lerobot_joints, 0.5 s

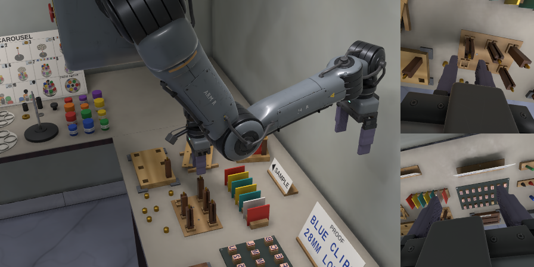R joints 24 -9 -10 79 -14 -105 27, 547 -97 368, 0 0 -100, 0 -100 0, 94. L joints 2 40 -52 93 -44 -52 95, 246 224 128, 0 0 -100, 0 -100 0, 32. Torso joints 751. Base. Camera -82 -958 1035, 23 81 -54, 96 -29 -3
{"right_j1.pos": 23.8, "right_j2.pos": -8.5, "right_j3.pos": -10.2, "right_j4.pos": 79.4, "right_j5.pos": -14.2, "right_j6.pos": -104.9, "right_j7.pos": 26.5, "right_grip.pos": 100, "left_j1.pos": 2.0, "left_j2.pos": 40.0, "left_j3.pos": -51.7, "left_j4.pos": 92.7, "left_j5.pos": -43.5, "left_j6.pos": -51.8, "left_j7.pos": 95.1, "left_grip.pos": 34, "t1.pos": 751.4, "forward.pos": 0.0, "left.pos": 0.0, "turn_left.pos": 0.0}

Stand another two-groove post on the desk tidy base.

{"right_j1.pos": 23.8, "right_j2.pos": -8.6, "right_j3.pos": -10.1, "right_j4.pos": 79.4, "right_j5.pos": -14.2, "right_j6.pos": -104.9, "right_j7.pos": 26.5, "right_grip.pos": 100, "left_j1.pos": 2.8, "left_j2.pos": 38.3, "left_j3.pos": -52.9, "left_j4.pos": 89.7, "left_j5.pos": -41.2, "left_j6.pos": -51.3, "left_j7.pos": 93.0, "left_grip.pos": 34, "t1.pos": 751.5, "forward.pos": -0.1, "left.pos": -0.1, "turn_left.pos": 0.0}
